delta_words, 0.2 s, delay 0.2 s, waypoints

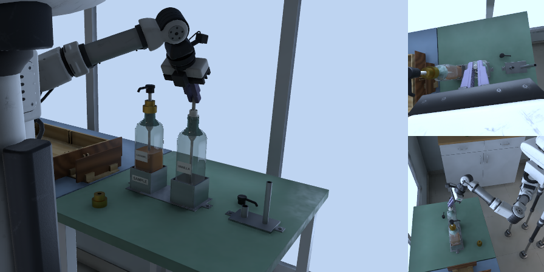R -16 187 1034, 25 81 53, 90 0 -43, 9. Base. Camera 491, 1 27 96, 100 -5 0

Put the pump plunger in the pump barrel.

R down 5 tipaway 0 open 18 B501500500
